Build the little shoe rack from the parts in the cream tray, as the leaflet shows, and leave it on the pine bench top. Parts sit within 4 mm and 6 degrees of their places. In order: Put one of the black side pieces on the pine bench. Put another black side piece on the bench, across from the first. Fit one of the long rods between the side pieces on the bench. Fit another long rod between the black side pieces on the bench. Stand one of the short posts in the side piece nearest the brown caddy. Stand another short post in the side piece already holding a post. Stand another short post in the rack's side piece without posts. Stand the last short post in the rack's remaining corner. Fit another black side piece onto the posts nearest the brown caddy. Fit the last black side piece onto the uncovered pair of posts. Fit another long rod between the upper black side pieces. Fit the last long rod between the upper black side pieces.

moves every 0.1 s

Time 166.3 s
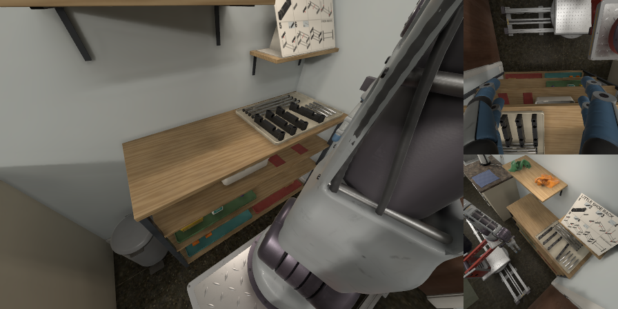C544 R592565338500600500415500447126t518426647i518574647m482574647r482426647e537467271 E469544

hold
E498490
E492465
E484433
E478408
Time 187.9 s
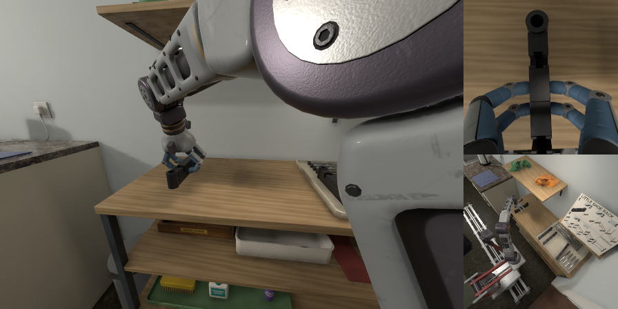C518 R461554367505593537599499488021t518481629i518518629m482518629r482481629e519492273 E507518

R473525502
R479522502
R483517502
R491510501
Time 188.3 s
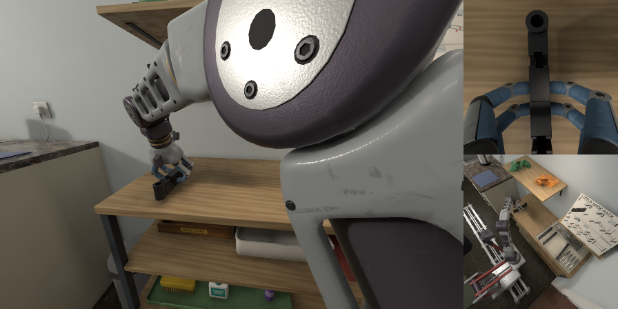C518 R452563368505593538599500489021t518481629i518518629m482518629r482481629e513496277 E507518

hold
hold
hold
R500501500
R500503500500500501500
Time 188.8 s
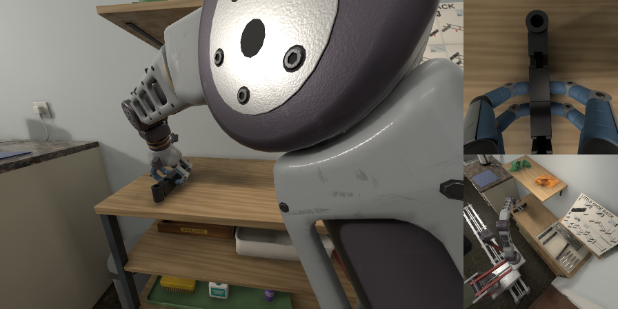C518 R451564368504593538599500489021t518481629i518518629m482518629r482481629e512496277 E507518

R499504500
R500504500
R500505500499500501500
R500505500
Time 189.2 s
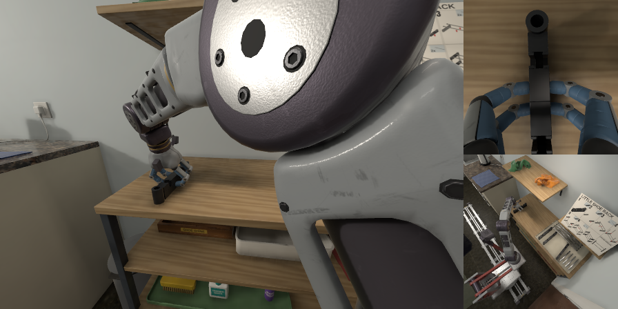C518 R451566368503593537599501489021t518481629i518518629m482518629r482481629e513496277 E507518

R500505500
R500505500
R500500500
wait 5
Rt500506497i500490496m500489495r500512495
R500501500t500503499i500495498m500495498r500506498
Rt500499500i500499500m500499500r500501500
Ri500501500m500501500r500499500
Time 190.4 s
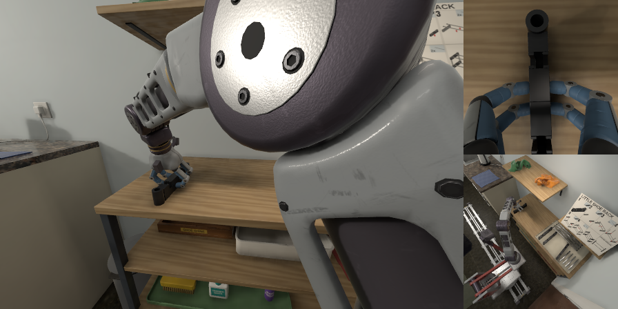C518 R451567368503593537599502489023t518480629i518518630m482519630r482481630e513496278 E507518

Rt500499500
Rt500499500i500501500m500501500r500499500
Rt500498500i500502500m500502500r500498500
R500499500t500494501i500506500m500506500r500495500
R499490499i500506500r500494500
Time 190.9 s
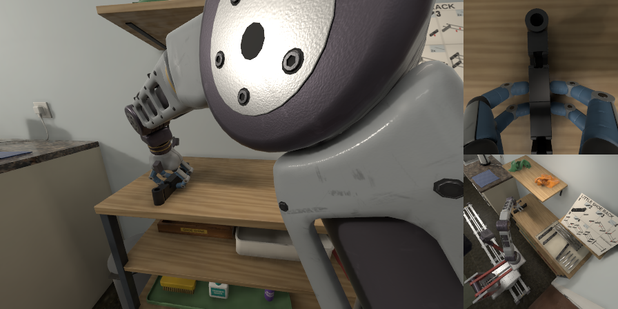C518 R451567368503593537599501489029t518477630i518521630m482522630r482478630e513496278 E507518

R499478498t500497501i500505501r500496501
R499465497m500502501
R503458497
R518463495
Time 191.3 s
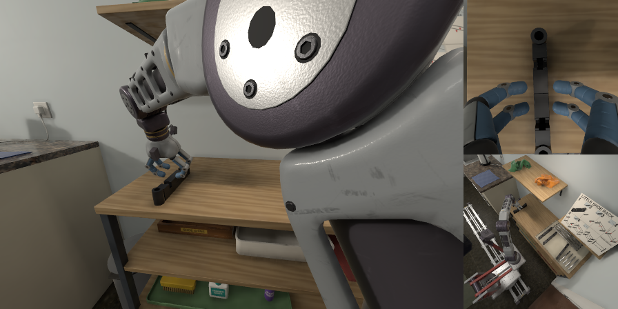C518 R451555367503593537599502489036t518474631i518526631m482526631r482474631e514495276 E507518

R536474494
R551487493
R557494492500499499500
R560498492499499499500
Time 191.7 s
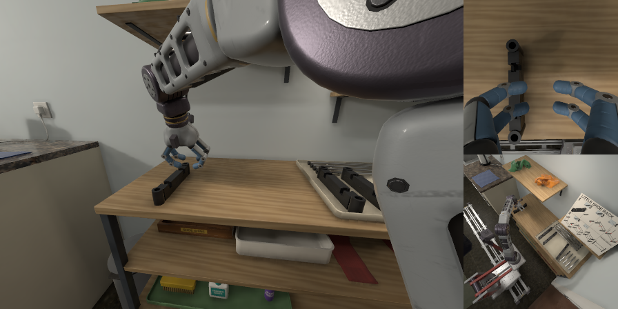C518 R469548364503593537599501489036t518474631i518526631m482526631r482474631e525488268 E507518

R559499492499499500500
R559499492499499500500
R559499492
R559499493500499499500
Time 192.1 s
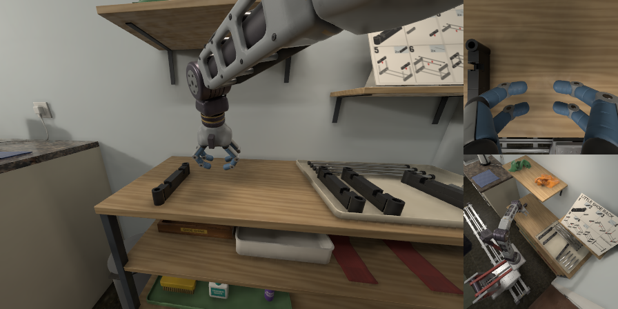C518 R492548361502593536600502491036t518474631i518526631m482526631r482474631e538483258 E507518

R560499493499499499500
R560498492
R560498492499499500500
R559498492
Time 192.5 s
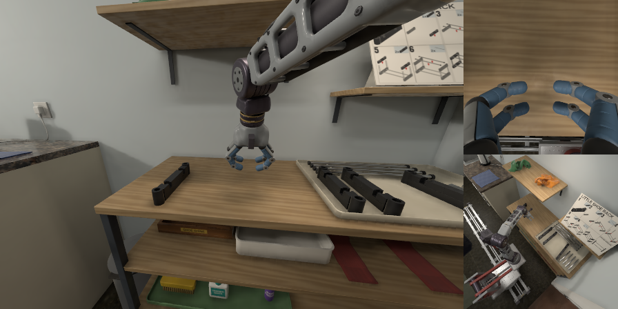C518 R516547359501593536600501493036t518474631i518526631m482526631r482474631e546481249 E507518

R559499493500499499500
R559499492500499499500
R559499492499499499500
R560499492499499499500
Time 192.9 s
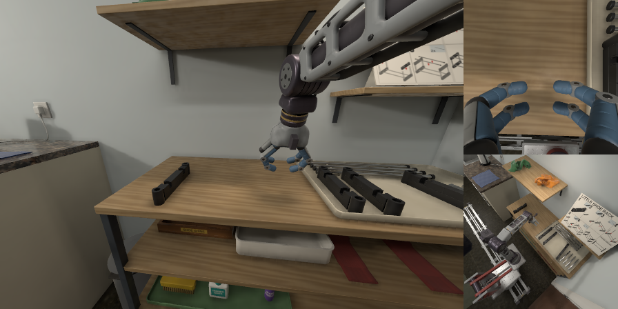C518 R540547356501593535600501494036t518474631i518526631m482526631r482474631e550480241 E507518

R560500493499499499500
R560499492
R559499492500499500500
R559499492
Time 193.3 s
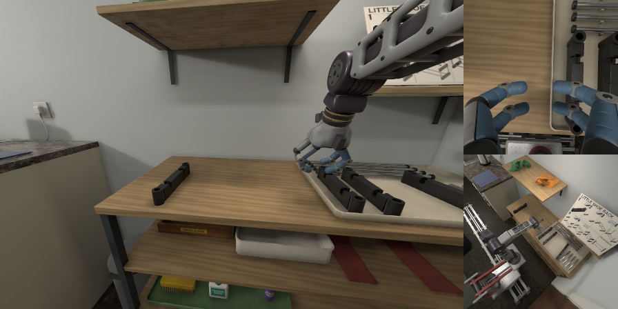C518 R564546353500594535600501496036t518474631i518526631m482526631r482474631e551480239 E507518

R560499492499499499500
R560500492
R559500492499499499500
R559499492
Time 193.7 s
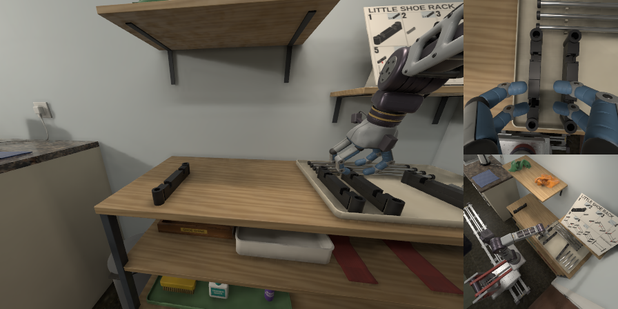C518 R587546350500594534600501497036t518474631i518526631m482526631r482474631e553480242 E507518

R559499492499499499500
R559499492
R559501492499499500500
R560500492500499500500
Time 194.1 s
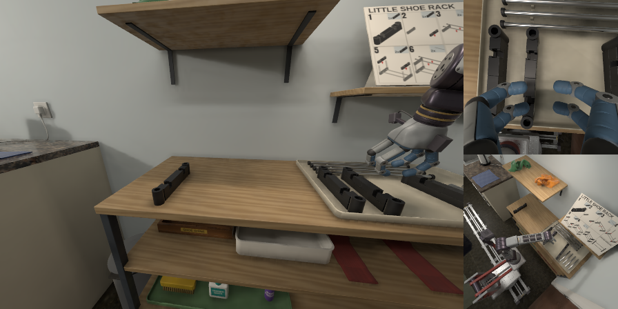C518 R611546347500594534600501499036t518474631i518526631m482526631r482474631e559481249 E507518

R560500492
R559499492500499499500
R558500492499499499500
R555500492499499499500
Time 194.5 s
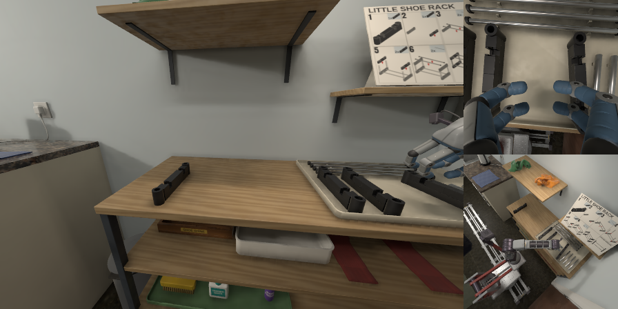C518 R635545344499594533600501501036t518474631i518526631m482526631r482474631e570484257 E507518

R551501494
R542507497
R533514502500499500500
R519519505
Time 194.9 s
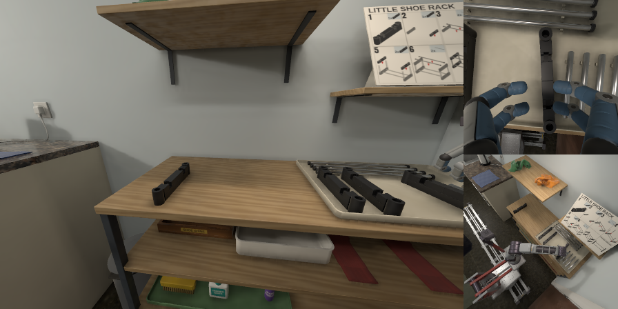C518 R652548343499594533600501502036t518474631i518526631m482526631r482474631e582488263 E507518

R508520508
R501513505
hold
R500500500
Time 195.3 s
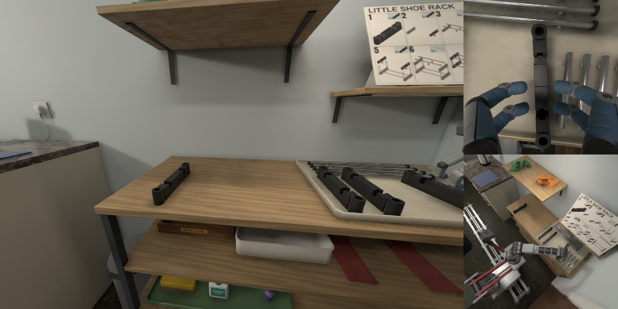C518 R655553345499594533600500502036t518474631i518526631m482526631r482474631e584490265 E507518

hold
hold
R500507504498500500500t500501500i500499500m500499500r500501500
R500514507496500500500
R499521508496499500500t500501500
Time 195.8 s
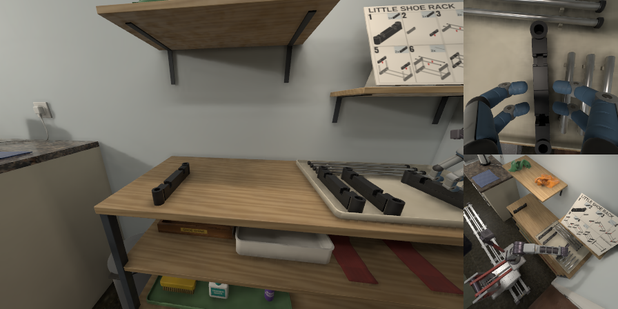C518 R655556347499595530600501502035t518474631i518526631m482526631r482474631e585490267 E507518

R499520506497499499500
R500520504
R500516503
R500509501
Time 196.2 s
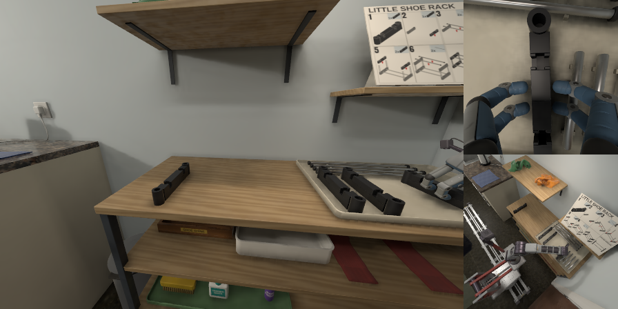C518 R654564349499596528600500503034t518475631i518525631m482525631r482475631e586492269 E507518

hold
R500500500
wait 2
Rt500503500i500497500m500496500r500504500
Rt500504500i500495500m500495500r500505500
Rt500504500i500495500m500495500r500505500
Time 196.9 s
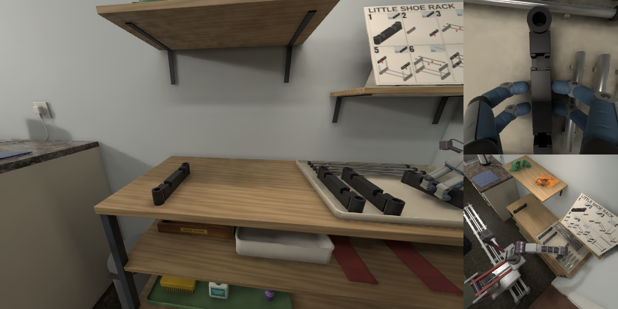C518 R654564349499596528600500503030t518477631i518523631m482523631r482477631e586492269 E507518

Rt500503500i500495500m500495500r500505500
Rt500502500i500495500m500495500r500505500
Rt500503500i500499500m500499500r500501500
Rt500500499i500498498m500497498r500503498
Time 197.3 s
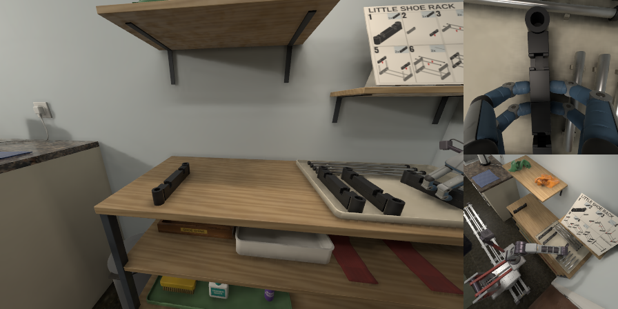C518 R654564349499596528600500503023t518480631i518519631m482520631r482480631e586492269 E507518

Rt500503498i500492496m500491496r500509496
Rt500506496i500486493m500486493r500514493
Rt500508495i500486493m500485492r500515492
R500494500t500508496m500486493r500515492
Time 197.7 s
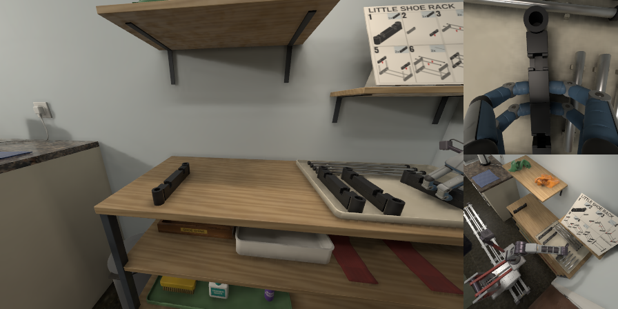C518 R654564349499596528600500503021t518480630i518517630m482518630r482481630e586492269 E507518

R500485500500501500500i500488494
R500472500
R500460500500501500500
R490459501500501500500
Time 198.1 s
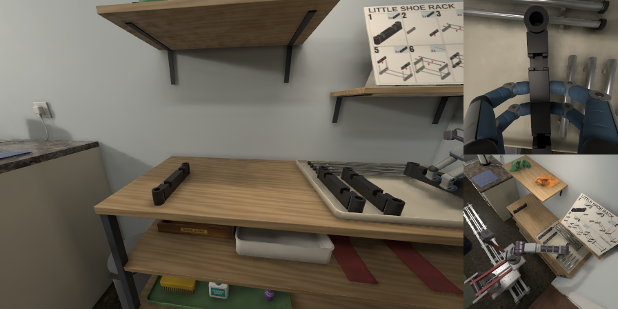C518 R654555349500596528600500502021t518481630i518517630m482518630r482481630e585491268 E507518

R472467503500502500500
R454481505500502500500
R445491505500502500500
R442498506500502501500
